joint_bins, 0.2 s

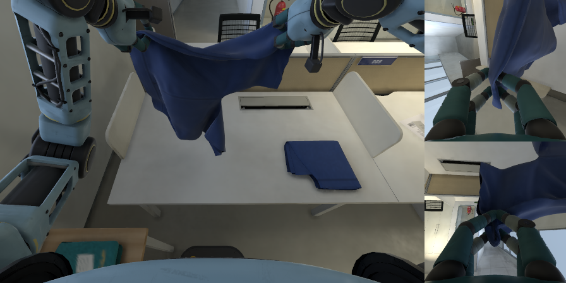R joints 102 53 -75 117 65 -83 -31, 556 -172 1381, 77 6 -64, -8 100 0, 0, tips 19 -2 131, 19 6 132, -19 8 130, -19 -9 130. L joints 58 17 -20 117 24 -115 27, 556 165 1382, 77 -6 -64, -64 6 -77, 0, tips 19 -1 129, 19 -14 134, -19 -8 133, -19 7 132. Torso joints 884. Base. Head 0 55. Camera 127 -1 1573, 57 0 -82, 0 -100 0

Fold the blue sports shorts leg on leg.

128 128 128 128 128 128 128 0 128 128 128 128 128 128 128 128 128 128 128 128 128 128 128 128 128 128 128 0 128 128 128 128 128 128 128 128 128 128 128 128 128 128 128 128 128 128
